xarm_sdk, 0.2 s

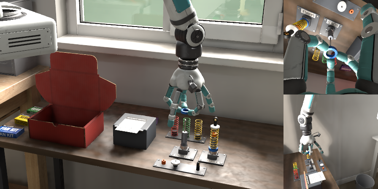R 590 -89 147, -1 0 -100, -4 100 0, 25, tips 0 -21 132, 90 -29 145, 12 16 132, -12 17 132, -89 -29 145. Base. Camera -226 -966 661, 55 75 -36, 81 -59 1
arm.set_servo_cartesian([589.6, -89.1, 147.3, -179.9, -0.3, -177.5])
arm.set_gripper_position(137)
arm.move_thumb(0.0, -20.9, 132.3)
arm.move_index(89.6, -29.3, 145.3)
arm.move_middle(12.1, 16.4, 132.2)
arm.move_ring(-12.2, 16.9, 132.1)
arm.move_little(-89.2, -29.4, 145.2)
base.move(0.0, 0.0, 0.0)

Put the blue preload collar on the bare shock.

arm.set_servo_cartesian([590.5, -87.2, 137.3, -179.9, -0.2, -177.6])
arm.set_gripper_position(58)
arm.move_thumb(0.0, -16.2, 129.4)
arm.move_index(89.4, -29.4, 145.4)
arm.move_middle(9.8, 12.9, 130.1)
arm.move_ring(-10.2, 13.2, 130.3)
arm.move_little(-88.9, -29.4, 145.4)
